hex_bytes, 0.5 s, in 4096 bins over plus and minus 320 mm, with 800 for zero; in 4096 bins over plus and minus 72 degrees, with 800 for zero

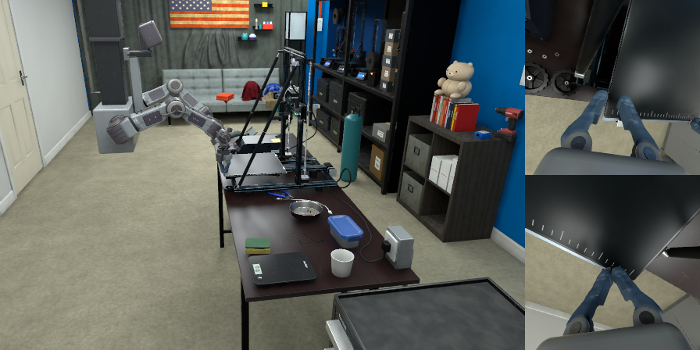R -184 741 1867, 0 100 0, 83 0 -55, 0. L -203 736 2144, 46 86 -22, 16 -32 -93, 15. Base. Camera 858, 0 38 93, 100 -1 0

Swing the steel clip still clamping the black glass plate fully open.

8097FF7FF7FC80A411FFF800800800800800800CB8800800800
